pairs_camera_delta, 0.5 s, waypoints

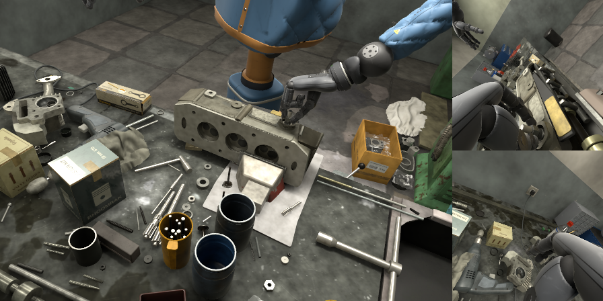R -261 -354 763, -9 73 68, -87 28 -41, 96, tips 17 -13 122, 29 106 123, 6 107 125, -18 107 121. L 157 -86 804, -33 81 49, 89 44 -12, 2, tips 16 -34 124, 25 -59 125, 6 -45 63, -14 -43 56. Camera 647, 9 -73 -68

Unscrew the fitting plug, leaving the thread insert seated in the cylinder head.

R: position x=+0 y=+0 z=+0 | L: position x=+0 y=+2 z=+0 rotation rx=+0.5 ry=-5.3 rz=-4.7 grip=-1 thumb thumb_x=+6 thumb_y=-15 thumb_z=-4 index index_x=-1 index_y=+15 index_z=-5 middle middle_x=+0 middle_y=+0 middle_z=+0 ring ring_x=+0 ring_y=+0 ring_z=+0
